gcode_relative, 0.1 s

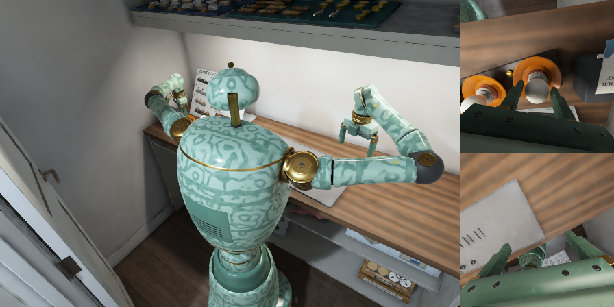R 370 -335 1087, -2 0 -100, -39 -92 1, 110. L 462 643 948, 1 -2 -100, 42 91 -1, 54. Base. Camera -541 -443 1772, 62 48 -63, 54 -83 -10

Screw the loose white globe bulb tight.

T2 G91 G1 X0.0 Y0.0 Z0.0 A0.0 B0.0 C0.0 S37.7
